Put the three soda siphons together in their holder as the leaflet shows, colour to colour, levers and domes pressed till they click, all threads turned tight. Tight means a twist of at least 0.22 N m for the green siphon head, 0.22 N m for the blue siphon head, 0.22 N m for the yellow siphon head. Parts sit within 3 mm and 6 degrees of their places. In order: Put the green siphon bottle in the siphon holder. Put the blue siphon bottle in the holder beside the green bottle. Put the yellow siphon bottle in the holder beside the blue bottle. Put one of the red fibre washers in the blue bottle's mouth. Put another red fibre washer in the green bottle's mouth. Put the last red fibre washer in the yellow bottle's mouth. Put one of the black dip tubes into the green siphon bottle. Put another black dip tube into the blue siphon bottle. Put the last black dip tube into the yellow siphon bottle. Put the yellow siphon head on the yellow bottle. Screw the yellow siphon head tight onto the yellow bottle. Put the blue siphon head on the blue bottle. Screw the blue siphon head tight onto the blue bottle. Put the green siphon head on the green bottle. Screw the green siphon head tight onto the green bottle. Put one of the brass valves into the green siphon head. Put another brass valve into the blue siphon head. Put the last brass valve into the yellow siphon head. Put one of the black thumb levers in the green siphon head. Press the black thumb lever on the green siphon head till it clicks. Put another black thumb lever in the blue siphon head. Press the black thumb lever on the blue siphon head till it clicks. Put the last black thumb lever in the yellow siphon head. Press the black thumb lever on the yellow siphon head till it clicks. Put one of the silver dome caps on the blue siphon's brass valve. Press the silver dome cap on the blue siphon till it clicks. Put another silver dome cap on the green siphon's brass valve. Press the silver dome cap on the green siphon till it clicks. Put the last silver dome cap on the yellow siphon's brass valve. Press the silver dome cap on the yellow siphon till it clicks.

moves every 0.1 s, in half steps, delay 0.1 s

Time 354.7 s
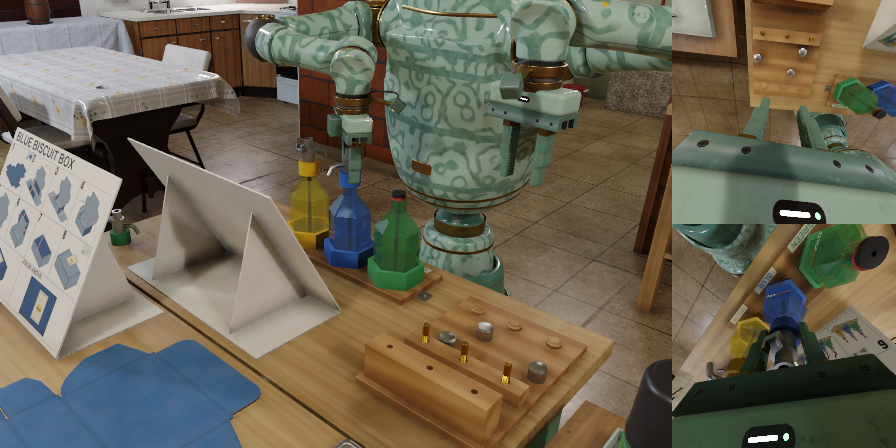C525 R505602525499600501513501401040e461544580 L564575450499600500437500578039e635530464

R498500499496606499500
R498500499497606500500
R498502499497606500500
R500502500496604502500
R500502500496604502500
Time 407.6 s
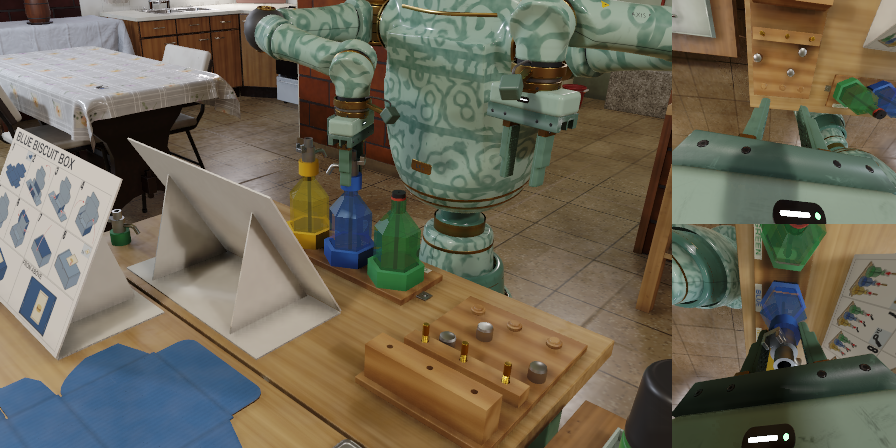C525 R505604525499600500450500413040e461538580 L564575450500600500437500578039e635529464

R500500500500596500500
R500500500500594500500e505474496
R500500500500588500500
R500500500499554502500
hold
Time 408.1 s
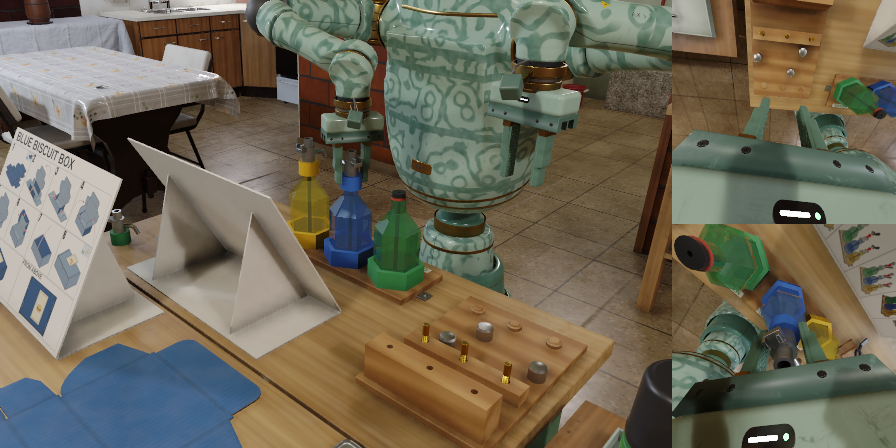C525 R505604525499600500402499482040e462530579 L564575450500600500437500578039e635530464

hold
R500500500500500500500
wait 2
R500500500500516500500
R500500500500530500500
R500500500500530500500
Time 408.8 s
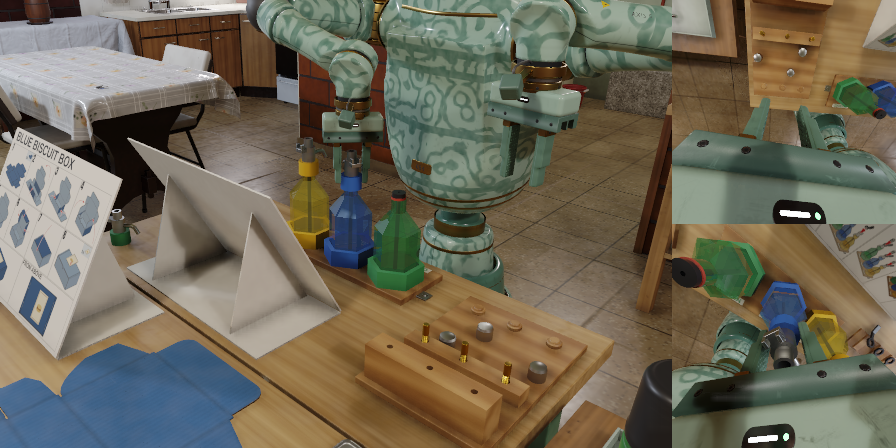C525 R505604525499600500400499495040e463529579 L564575450500600500437500578039e635530464

R500500500500522500500
R500500500500520500500
R500500500500520500500
R500500500500520500500
R500500500500520500500
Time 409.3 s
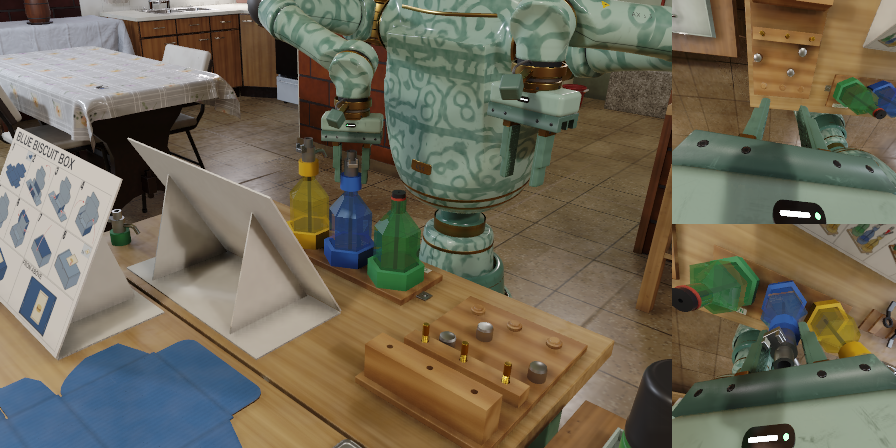C525 R505604525499600500402499518040e464526579 L564575450499600500437500578039e635530464

R500500500499518502500
R500500500499518502500
R500500500500520500500
R500500500500520500500
R500500500500520500500
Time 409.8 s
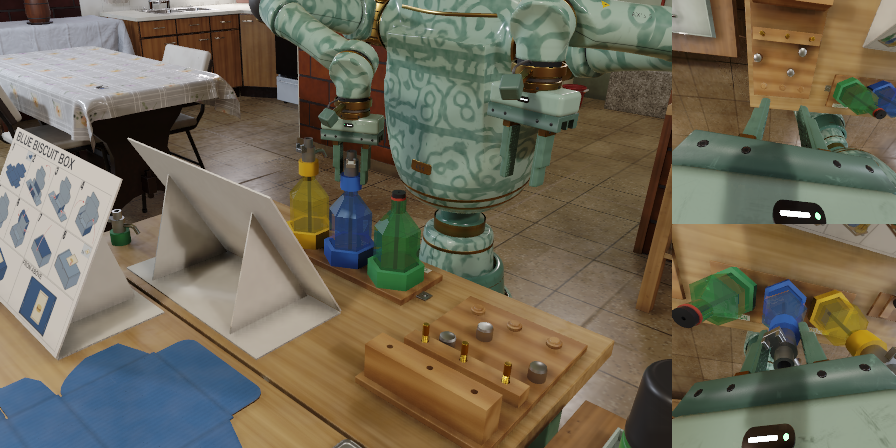C525 R505604525499600500406499533040e464524578 L564575450500600500437500578039e635530464

R500500500498520499500
R500500500498520499500
R500500500500520500500
R500500500500520500500
R500500500498520499500
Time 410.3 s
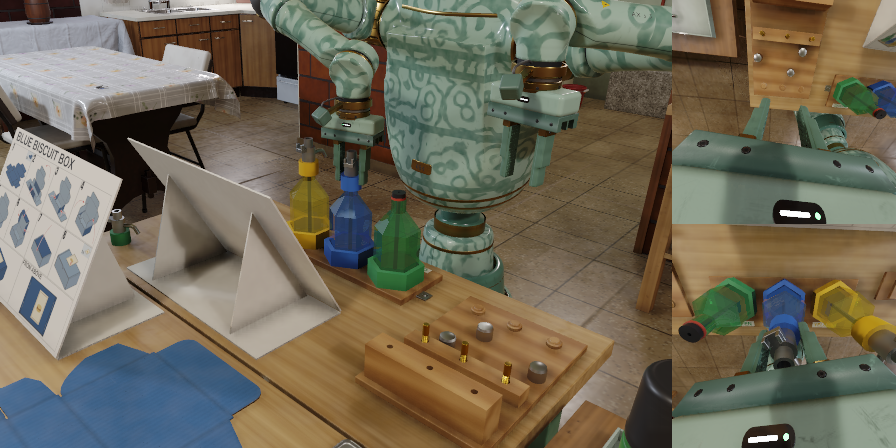C525 R505604525499600500414499551040e465522578 L564575450499600500437500578039e635529464

R500500500500496500500
hold
hold
hold
hold
R502500501500496500500
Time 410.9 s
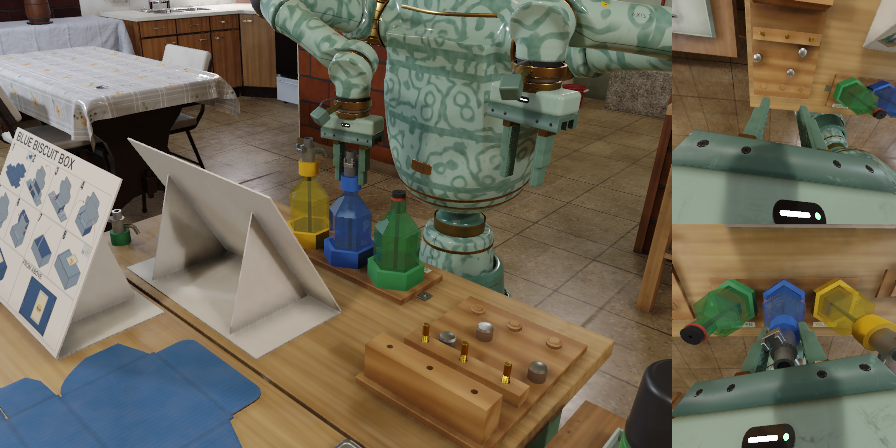C525 R505604524499600500415499552040e465522578 L564575450500600500437500578039e635530464

R502500501500492500500
R500500503500488500500
R500500503500488500500
R500500500500486500500
R502498501500484500500
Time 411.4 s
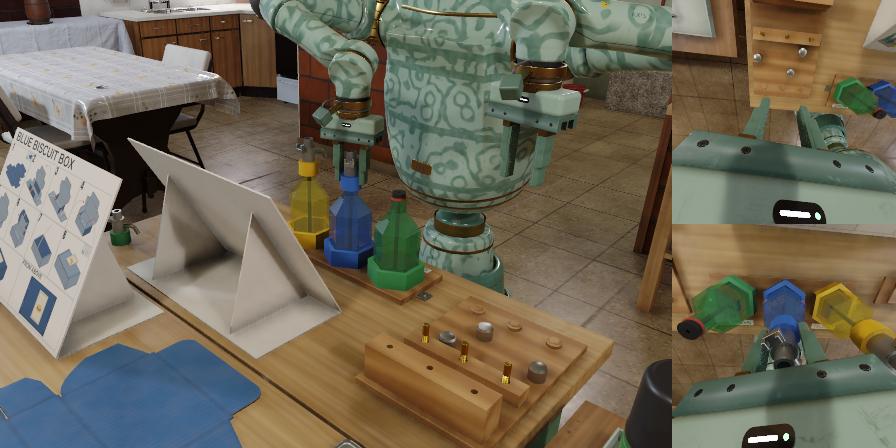C525 R505604525499600500411499546040e465523578 L564575450500600500437500578039e635530464

R502498501500480500500
R502498501500476500500
R502498501502474501500
R500498500500470500500
R500498500500454500500
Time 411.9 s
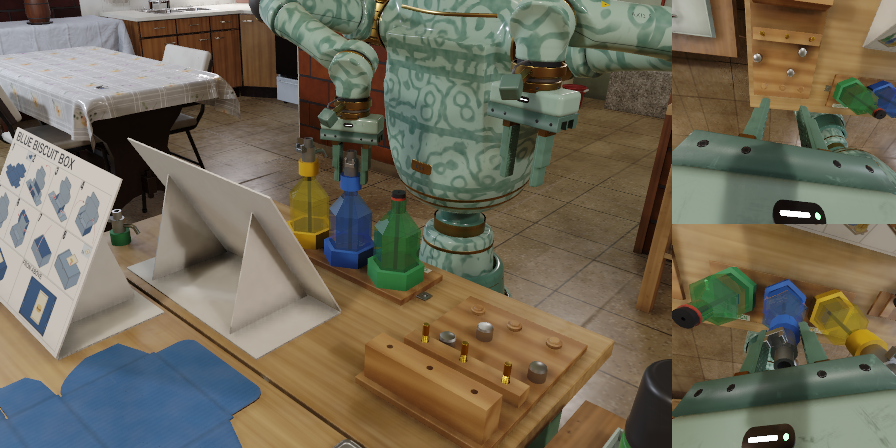C525 R505604525499600501405499532041e464524578 L564575450500600500437500578039e635530464

R502498501500444500500
R502500501500460500500
hold
hold
hold
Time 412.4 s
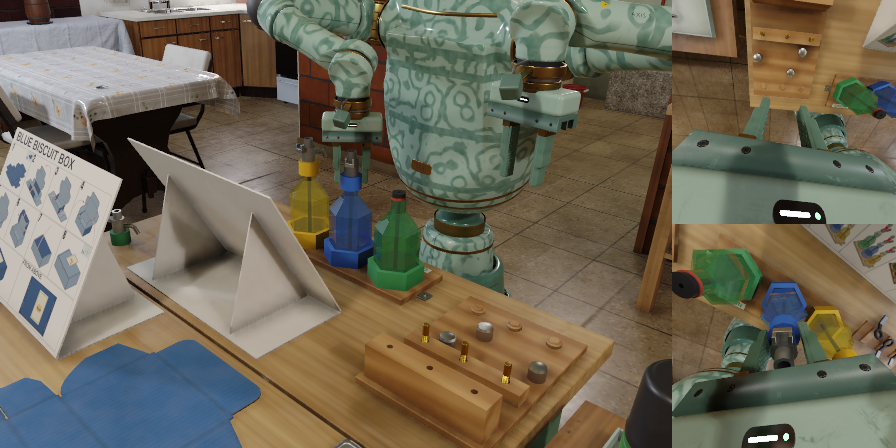C525 R505604525500600500400500502041e463528579 L564575450500600500437500578039e635529464

hold
R500500500500498500510
R500500500500498500504
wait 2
R500498503500500500508
hold
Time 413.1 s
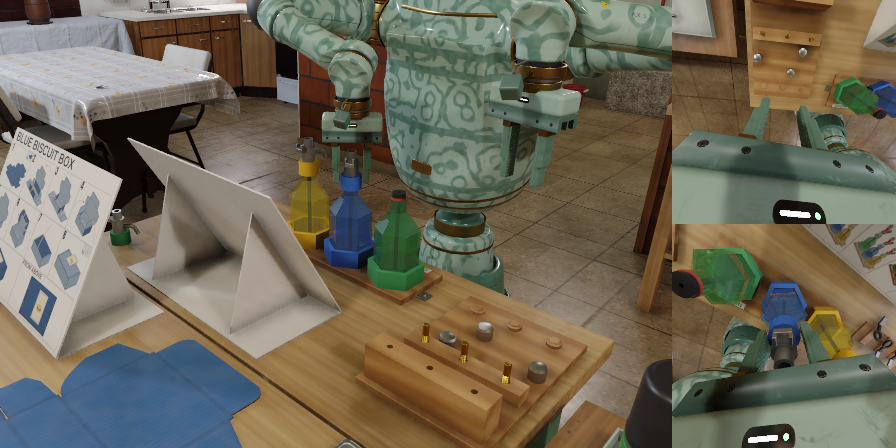C525 R505604524500600500400500501045e463528579 L564575450500600500437500578039e635530464

hold
R500500500
R500500500499486502500
R500500500499458502500
R502498501500438500500
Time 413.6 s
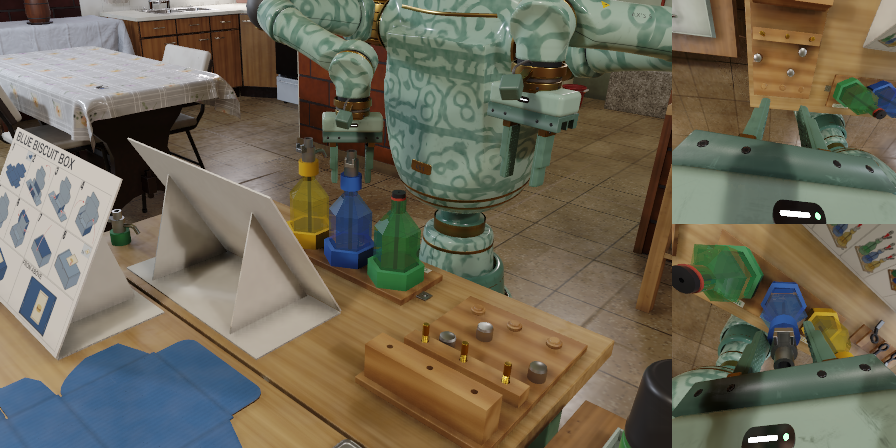C525 R505604525499600500400499497053e463528579 L564575450500600500437500578039e635530464

R500498500502430501500
R500500500502446501500
R500500500500474500500
hold
hold
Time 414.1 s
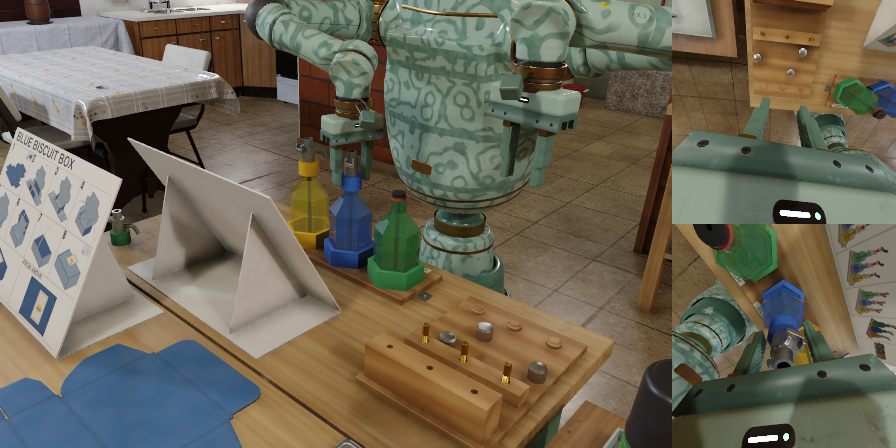C525 R505604524499600500412499452053e462533579 L564575450499600500437500578039e635530464

R502498501500500500460
R502498501500500500460
R502498501500500500460
hold
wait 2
R500500500500500500490
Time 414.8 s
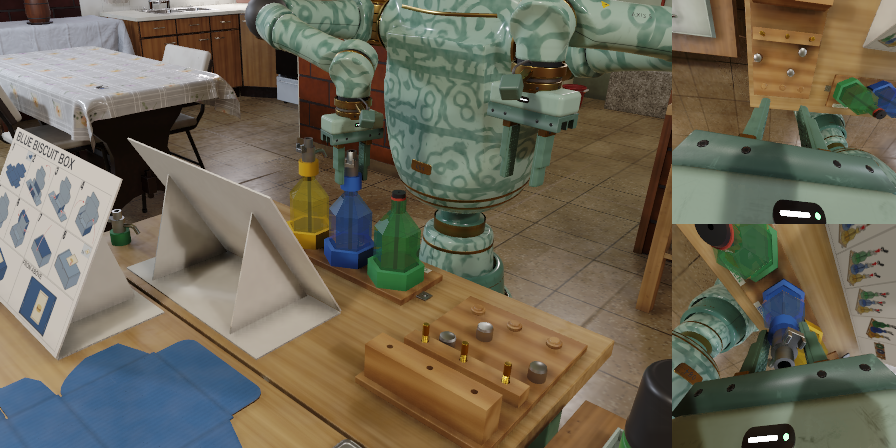C525 R505604525499600501413499452041e462532579 L564575450500600500437500578039e635530464

R500500500500500500490
R500500500500500500490
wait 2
R500500500500496500500
R500500500500492500500
R500500500500488500500
R500500500500488500500
R500500500499486502500
R500500500499484502500
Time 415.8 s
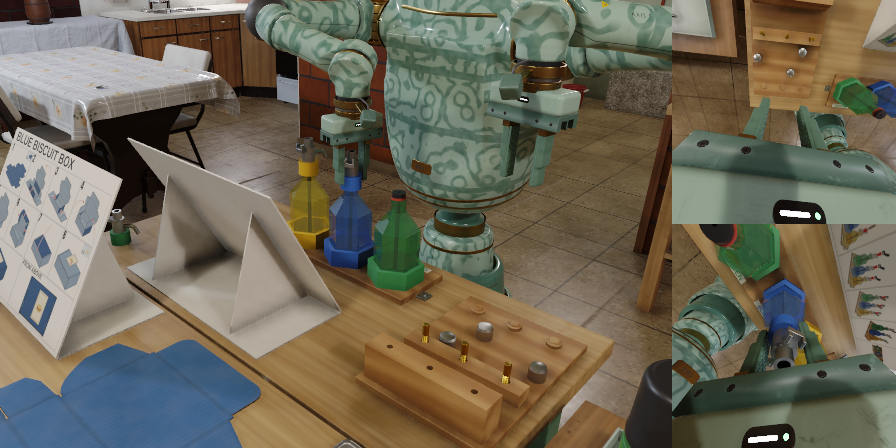C525 R505604525500600501414500449041e462533580 L564575450500600500437500578039e635530464

R500500500499486502500
R501500498500488503500
R501500498500488503500
R501500498500488503500
R501500498499488504500
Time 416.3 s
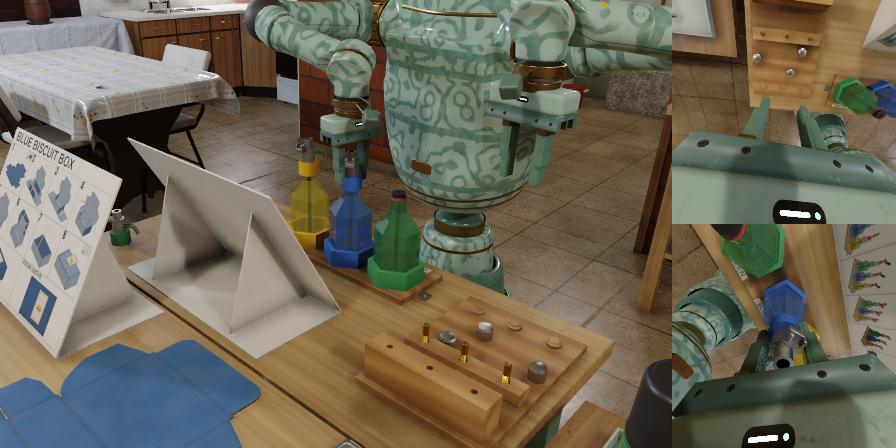C525 R505604525500600501418501443041e461534580 L564575450500600500437500578039e635530464

R501500498499490504500
R502500497499490504500
R502500497499490504500
R502500497498488503500
hold
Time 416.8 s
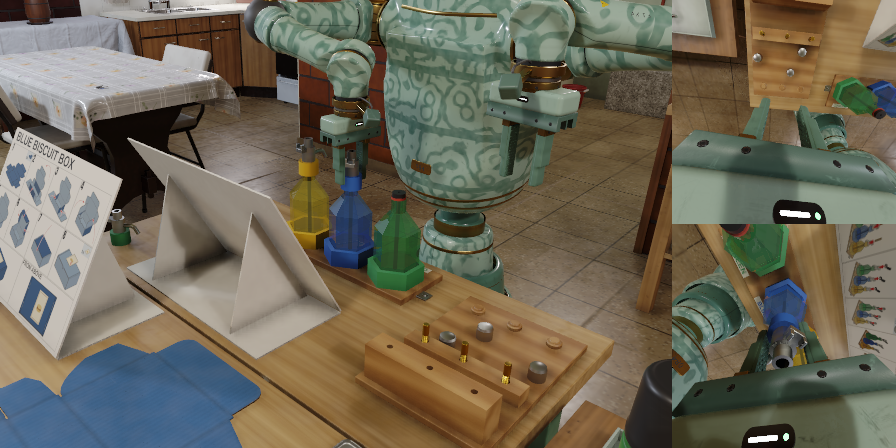C525 R505604525501600501421501439041e461534580 L564575450500600500437500578039e635530464

R502500497499488504500
hold
hold
hold
R502500497499488504500
hold
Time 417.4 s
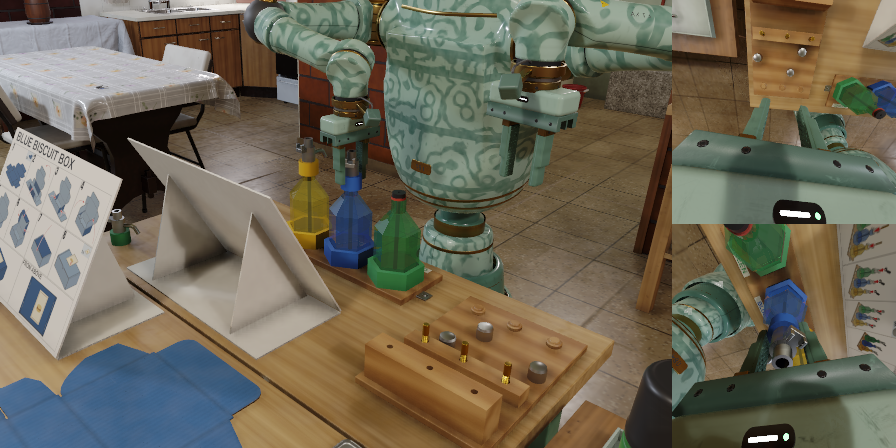C525 R505604525501600501422501437041e461535580 L564575450500600500437500578039e635530464

hold
hold
R502500497499488504500
hold
hold
R502500497499488504500
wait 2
R502500497499488504500
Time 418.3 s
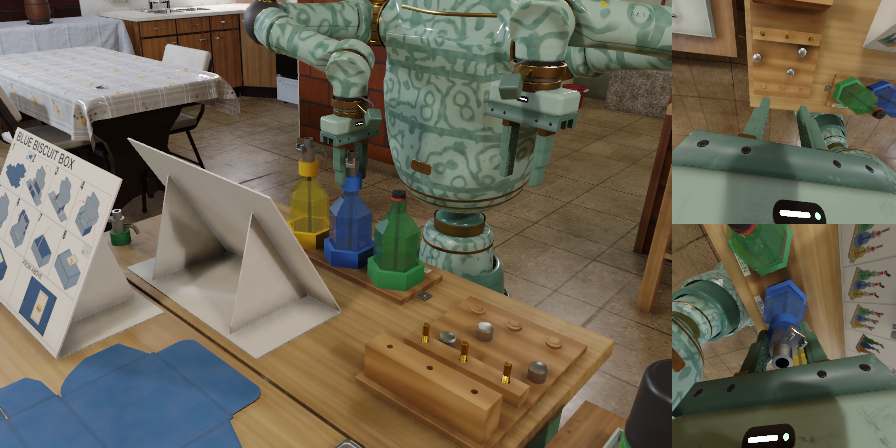C525 R505604525501600501424502435041e461535580 L564575450500600500437500578039e635530464

hold
R502500497499488504500
hold
R501500498499486504500
hold
R501500498499484504500
R502500497498484506500
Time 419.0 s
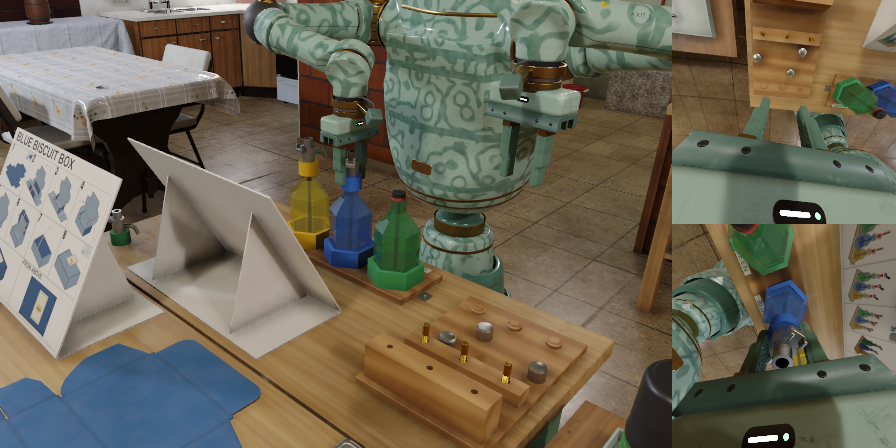C525 R505604525502600501425502433041e461535581 L564575450500600500437500578039e635530464

R502500497498484506500
hold
hold
R501500498498488506500
hold
R501500498499488504500
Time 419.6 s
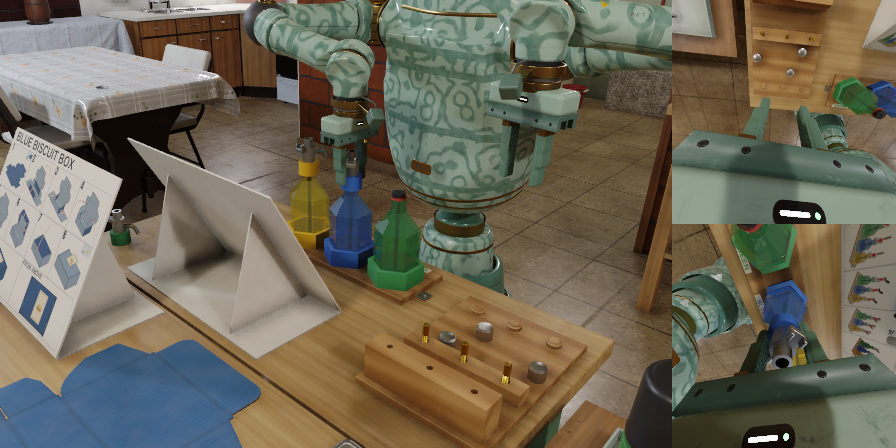C525 R505604525501600501428502431041e461536580 L564575450500600500437500578039e635530464

R501500498499486504500
R502500497498484506500
hold
R501500498498486506500
R501500498498484506500
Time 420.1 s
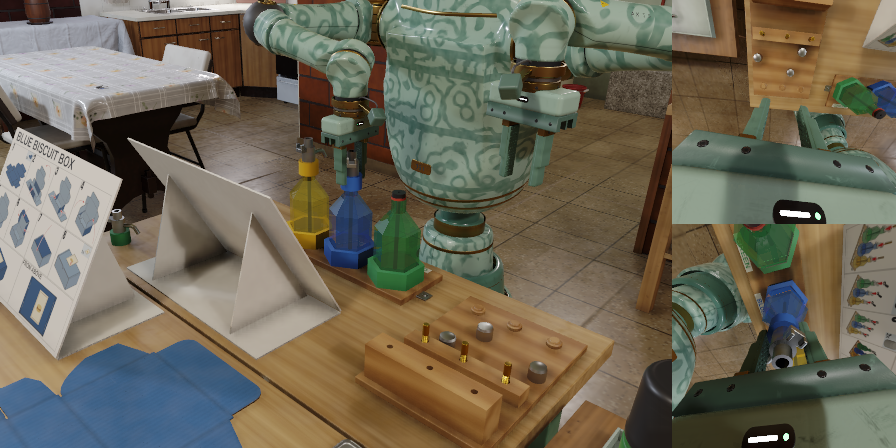C525 R505604525501600501431502428041e461536580 L564575450500600500437500578039e635530464

R501500498498482506500
R501500498498480506500
R501500498498480506500
R501500498498480506500
R501500498498482506500
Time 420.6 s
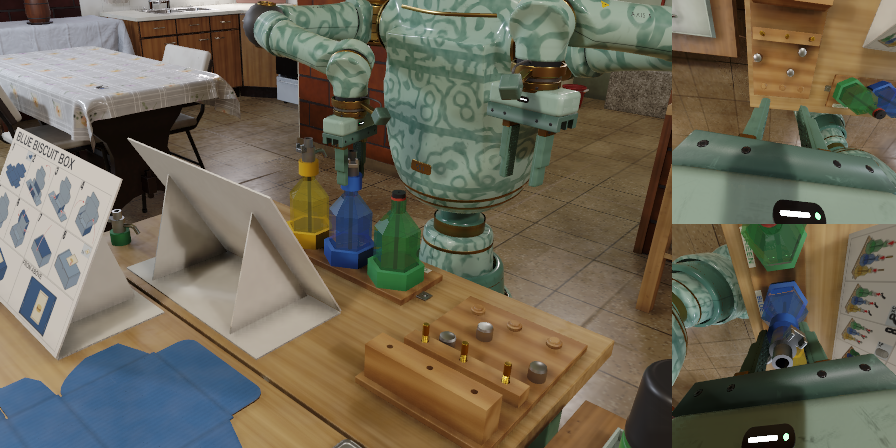C525 R505604525501600501439502420041e461537581 L564575450500600500437500578039e635530464

hold
R502500497499494504500
hold
hold
R500500500500500500500
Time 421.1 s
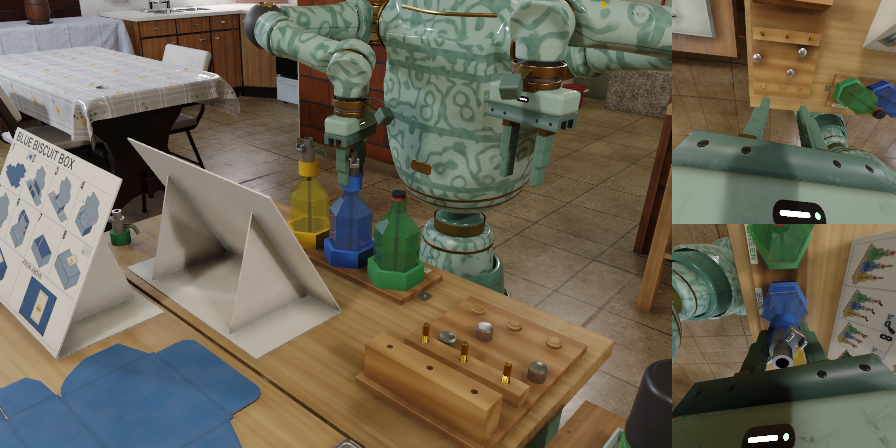C525 R505604525501600502445502417041e461537580 L564575450500600500437500578039e635530464

hold
hold
hold
R503500500500500500510
R503500500500500500503
R502500501500500500522
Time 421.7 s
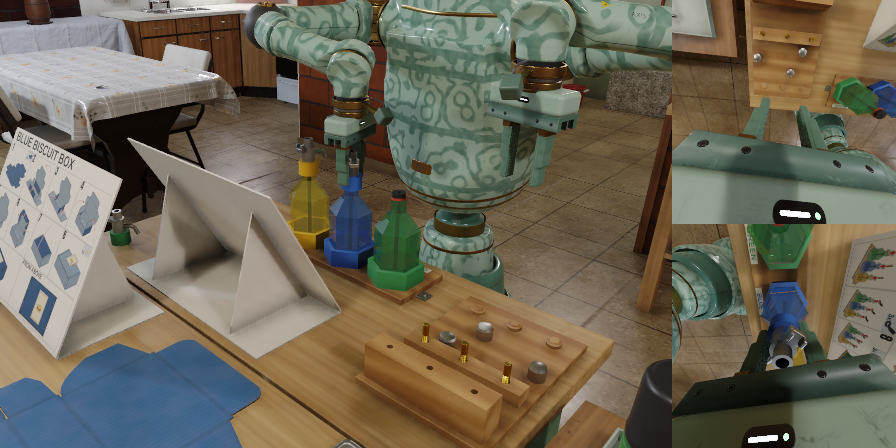C525 R505604525501600502444502417043e461537580 L564575450500600500437500578039e635530464

hold
hold
R500498500
R500498500499502502500
R500500500498528503500
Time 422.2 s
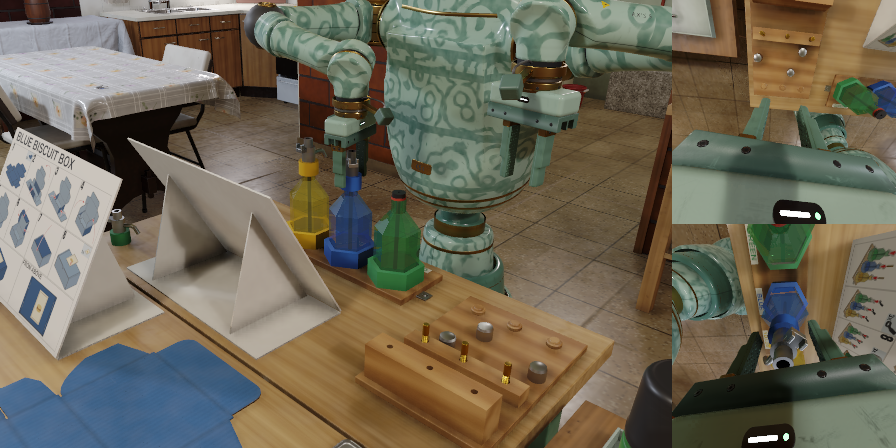C525 R505604525501600502444502417065e461537580 L564575450500600500437500578039e635530464

R502502501498564503500
R502500501499586502500
R501498498500592500500
R500498500500590500500
R499500502500588500500
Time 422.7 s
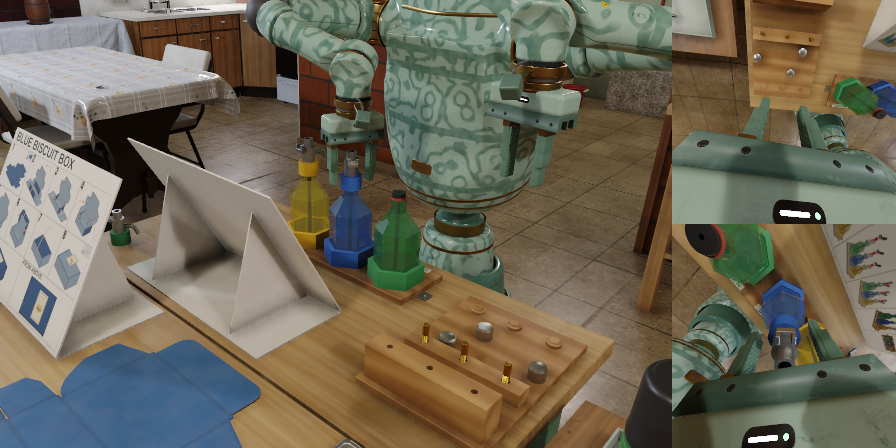C525 R505604524499600501405499468065e462531579 L564575450500600500437500578039e635529464

R500500503500560500500
R502500501500524500500
hold
hold
R500498500500498500483
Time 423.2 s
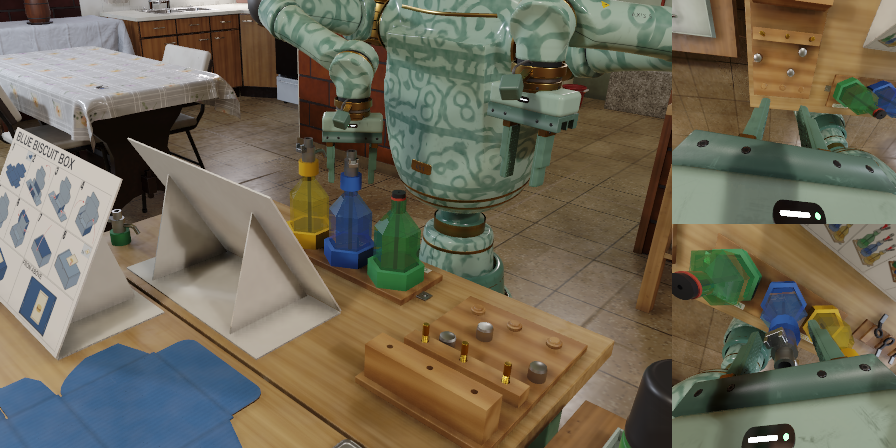C525 R505604525499600501400499504065e464526578 L564575450500600500437500578039e635530464

hold
hold
hold
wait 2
R502500501500500500497
R502500501500500500496
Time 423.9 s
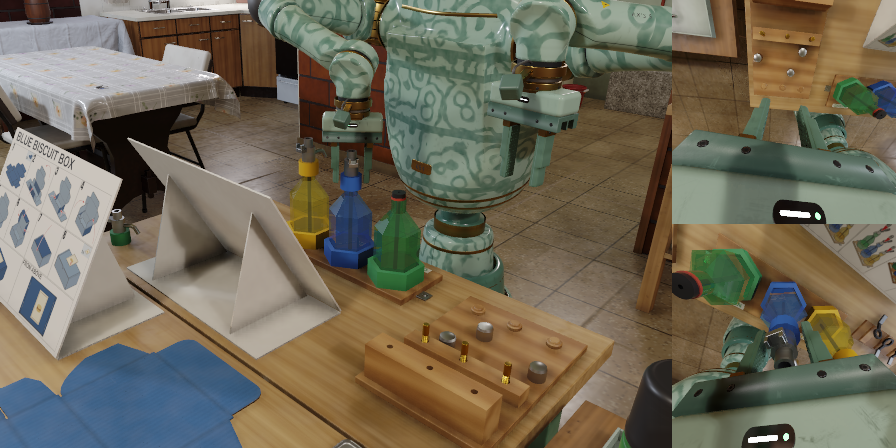C525 R505604525499600501400499503046e464526578 L564575450500600500437500578039e635530464

hold
R499498502500500500497
hold
R502498501500500500497
hold
hold
R500498500500500500496
R500498500500500500509
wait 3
